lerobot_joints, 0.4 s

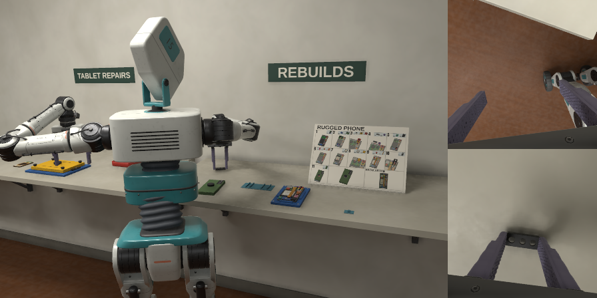R joints 76 31 -73 62 -105 93 26, 592 -252 25, 0 0 -100, 6 -100 0, 55. L joints 135 98 -107 129 104 -115 35, 269 409 180, 0 0 -100, 0 -100 0, 128. Torso joints 385. Base. Camera -1397 -172 616, 97 -5 -24, -6 -100 -4
{"right_j1.pos": 76.4, "right_j2.pos": 30.6, "right_j3.pos": -72.6, "right_j4.pos": 62.0, "right_j5.pos": -105.1, "right_j6.pos": 93.2, "right_j7.pos": 25.8, "right_grip.pos": 43, "left_j1.pos": 134.5, "left_j2.pos": 97.9, "left_j3.pos": -106.7, "left_j4.pos": 129.5, "left_j5.pos": 103.9, "left_j6.pos": -114.6, "left_j7.pos": 35.5, "left_grip.pos": 100, "t1.pos": 385.2, "forward.pos": 0.0, "left.pos": 0.0, "turn_left.pos": 0.0}

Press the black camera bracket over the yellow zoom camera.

{"right_j1.pos": 77.9, "right_j2.pos": 37.6, "right_j3.pos": -70.3, "right_j4.pos": 72.1, "right_j5.pos": -103.0, "right_j6.pos": 98.4, "right_j7.pos": 38.6, "right_grip.pos": 37, "left_j1.pos": 134.5, "left_j2.pos": 97.9, "left_j3.pos": -106.7, "left_j4.pos": 129.5, "left_j5.pos": 103.9, "left_j6.pos": -114.6, "left_j7.pos": 35.6, "left_grip.pos": 100, "t1.pos": 385.2, "forward.pos": 0.0, "left.pos": 0.0, "turn_left.pos": 0.0}
